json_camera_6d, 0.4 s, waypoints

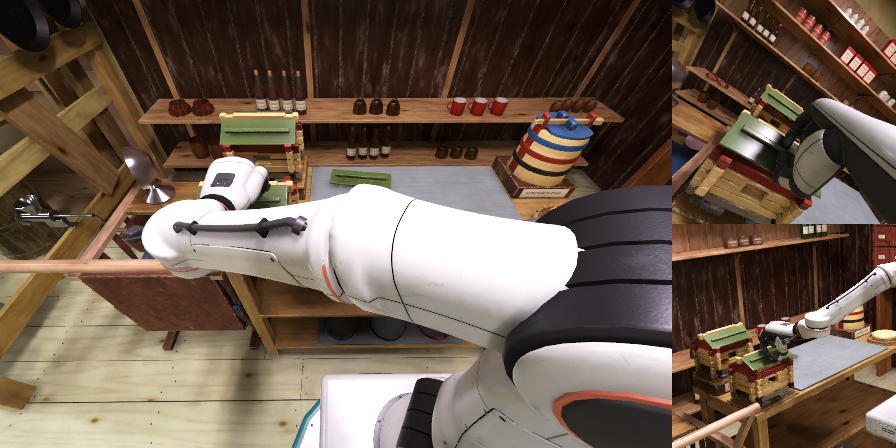R -215 -54 648, -1 22 98, 2 -98 22, 0, tips 25 52 154, 26 80 156, 9 64 89, -14 60 80, -31 59 73. Base. Camera 634, 0 -67 -74
{"arm": {"position": [-0.215, -0.054, 0.648], "rotation": [-1.000, -0.018, -0.007, 0.016, -0.975, 0.220], "gripper": 0.000, "thumb": [0.025, 0.052, 0.154], "index": [0.026, 0.080, 0.156], "middle": [0.009, 0.064, 0.089], "ring": [-0.014, 0.060, 0.080], "little": [-0.031, 0.059, 0.073]}, "base": [0.000, 0.000, 0.000]}

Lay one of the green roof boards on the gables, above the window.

{"arm": {"position": [-0.213, -0.050, 0.654], "rotation": [-1.000, -0.022, -0.012, 0.019, -0.981, 0.192], "gripper": 0.000, "thumb": [0.025, 0.058, 0.151], "index": [0.027, 0.073, 0.153], "middle": [0.009, 0.064, 0.089], "ring": [-0.015, 0.060, 0.080], "little": [-0.030, 0.059, 0.073]}, "base": [0.000, 0.000, 0.000]}
